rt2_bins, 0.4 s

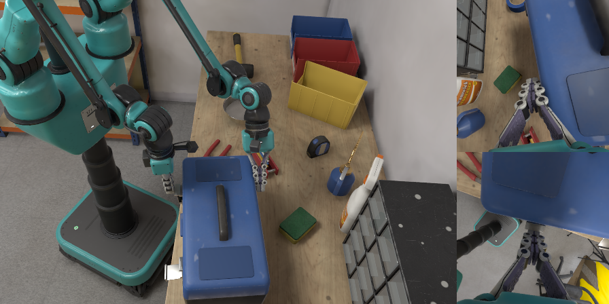R 512 -198 162, 6 4 -100, 53 -85 0, 0. L 733 -72 166, 32 -39 -86, -84 -53 -7, 0. Camera 909 -703 1046, -27 60 -76, 89 45 4

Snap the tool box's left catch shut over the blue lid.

0 133 132 128 128 128 128 254 123 125 128 128 128 128 255
